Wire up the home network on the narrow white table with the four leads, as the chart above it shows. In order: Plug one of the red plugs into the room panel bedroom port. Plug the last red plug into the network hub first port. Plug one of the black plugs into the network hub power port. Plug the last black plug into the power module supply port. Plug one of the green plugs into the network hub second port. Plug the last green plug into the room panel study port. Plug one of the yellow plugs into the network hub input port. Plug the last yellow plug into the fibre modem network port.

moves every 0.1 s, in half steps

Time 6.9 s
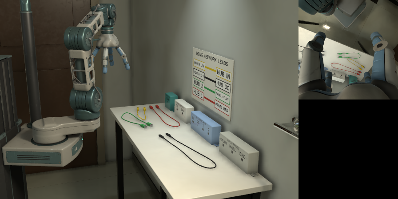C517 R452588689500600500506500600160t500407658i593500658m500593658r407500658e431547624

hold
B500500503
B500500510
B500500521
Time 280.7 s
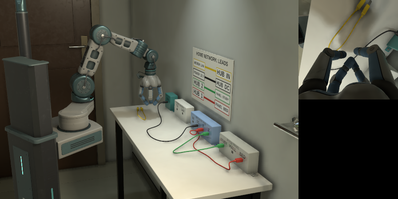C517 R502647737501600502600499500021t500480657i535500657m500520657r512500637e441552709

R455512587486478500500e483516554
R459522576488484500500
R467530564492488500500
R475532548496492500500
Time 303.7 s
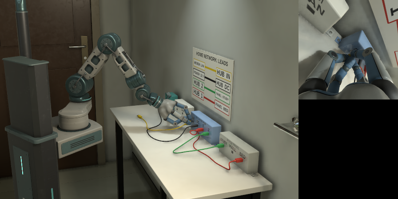C517 R547658687581558499516477404009t500494654i522500658m500522663r512500637e454560692

R500498506488514512500
R502494506486516514500
R500494506486516514500
R500494506486516514500
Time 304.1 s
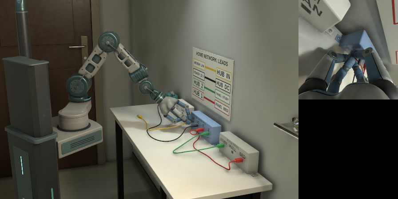C517 R547657688574565485508469405009t500494654i522500658m500522663r512500637e453559700

R502496506488514512500
R502498502492510506500
hold
hold
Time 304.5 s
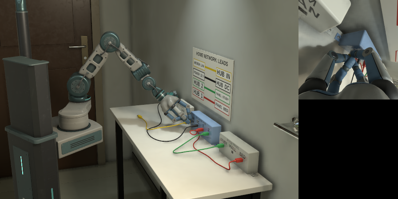C517 R547657688570567477504465407009t500494654i522500658m500522663r512500637e453560704

R500498502
R502498502
R504498502
R504500500
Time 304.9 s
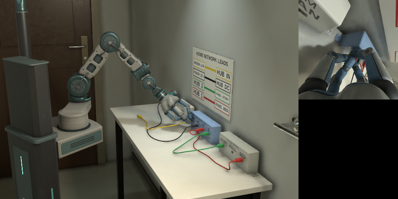C517 R547657689570567477504464407009t500494654i522500658m500522663r512500637e453560704

R504500500502500498500
R504500502502500494500
R504500502504500486500t500490505m500484493
R504500502506498480500t500483508m500485494
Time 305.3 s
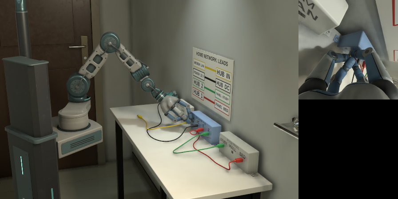C517 R548656689575563479502467406011t500489656i522500658m500518662r512500637e453560704

R504498504506498484500t500477510m500487495
R502500500502500494500t500483506
Rt500497501m500496498
Rt500511496m500498499
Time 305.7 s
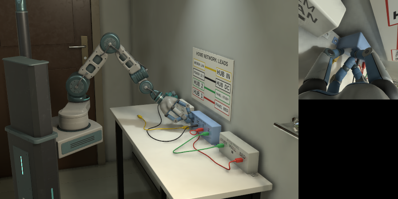C517 R548656689578560480500468405017t500472663i522500657m500508657r512500637e453561703

Rt500519492
Rt500513495i501500500
Rt500497497m500510500
Rt500492500
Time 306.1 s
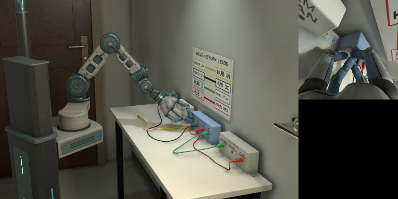C517 R548656689578560480500468405009t500483657i522500657m500511657r512500637e453561703

Rm500510500
Rm500509500
Rt500499500
hold
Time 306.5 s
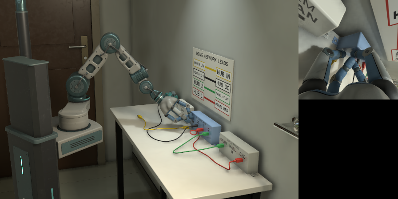C517 R548656689578560480500468405024t500478657i522500657m500521657r512500637e453561703

hold
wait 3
R496500498502500502500
R492500496506498506500
R486500494512498510500
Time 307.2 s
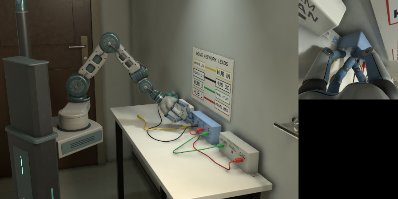C517 R547656689577562482502470405025t500478657i522500657m500522657r512500637e453560702

R484500494516498514500
R484504496520496518500
R486506496524496520500
R488506498524496520500
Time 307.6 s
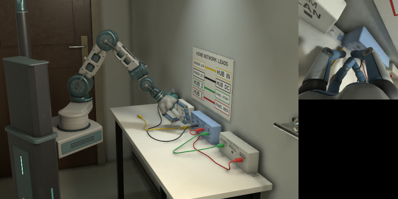C517 R544657688569572493506484401025t500478657i522500657m500522657r512500637e451556697

R488506498522496520500
R490504498518496516500
R494504498514496512500
R496502500508498508500
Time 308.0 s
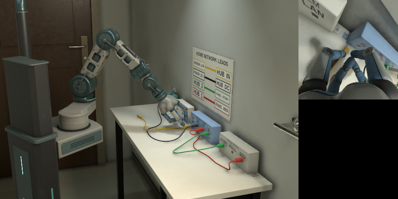C517 R541659688559580505510498401025t500478657i522500657m500522657r512500637e452555692

hold
hold
hold
Rt500502500i508500500m500498500
hold
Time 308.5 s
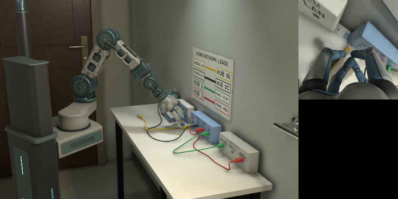C517 R541659688558581506510500401024t500478657i524500657m500522657r512500637e453555692

hold
hold
hold
hold
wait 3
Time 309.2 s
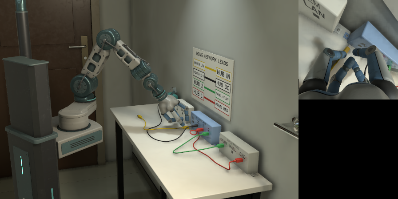C517 R541659688558581506510500401021t500480657i530500657m500520657r512500637e453555692

R506506506500500494500
R512514514502502490500
R514518518502502488500
R514520516500502488500
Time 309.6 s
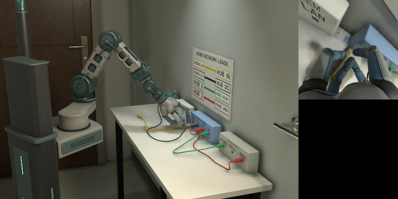C517 R544662691564577506509500400021t500480657i530500657m500520657r512500637e455557692

R510518510
R506516504
R504514500
R502510500e504512498
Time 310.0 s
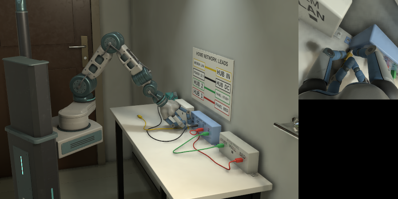C517 R545665692565576505509500400021t500480657i530500657m500520657r512500637e458559693

R502506500
hold
hold
Rt500499501
Rt500501501m500495500
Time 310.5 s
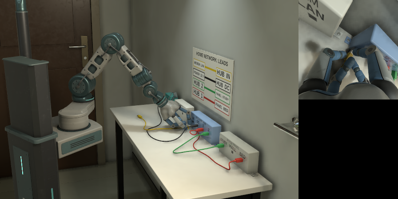C517 R545665692565575505509500400021t500480657i530500657m500520657r512500637e458560693

Rt500507501
Rt500507501m500495500
Rt500507501m500495500
R500502498500500500500t500507500m500495500
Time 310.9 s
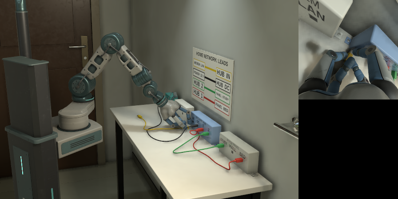C517 R545665692565575506509500400012t500485659i530500657m500517658r512500637e458560693

Rt500510498m500495500
Rt500512495m500495500
Rt500511493
Rt500504496m500492498
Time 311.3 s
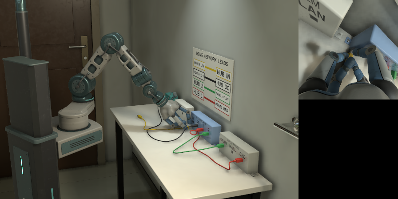C517 R545665692566575506509500400010t500489659i530500657m500518660r512500637e457560693

Rt500499497m500491496
Rt500498498
R500504502t500500497m500492497
Rt500504496m500492497
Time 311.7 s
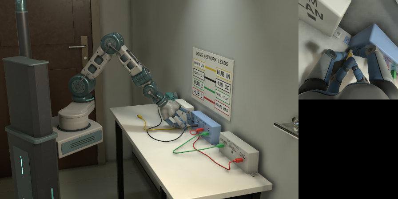C517 R545665691566575505508500400012t500485658i530500657m500516659r512500637e458560693

Rt500508496
Rt500510498
R496504502t500507500m500492497
R492504502t500507500
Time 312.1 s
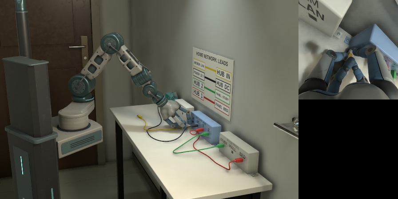C517 R545665692566575505509500400010t500487658i530500657m500516660r512500637e457560693

R486502500500500504500t500507500
R482502498500498508500t500509498
R480502494500496514500t500510496
R476502490500496520500t500509494
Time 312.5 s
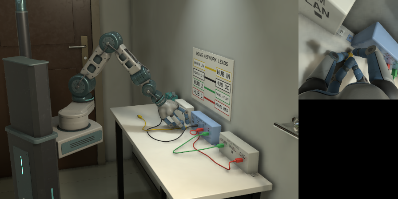C517 R542665691562578506510500401010t500488660i530500657m500517661r512500637e456559692

R474502490498496524500
R474502490498494524500
R476502490498494526500
R476502490496494528500
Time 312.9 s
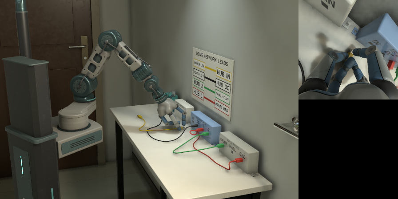C517 R536664689548587507514500401010t500488658i530500657m500517661r512500637e455556692

R478504492496494526500
R482504494496496524500
R486506496498496522500
R492506498498496516500
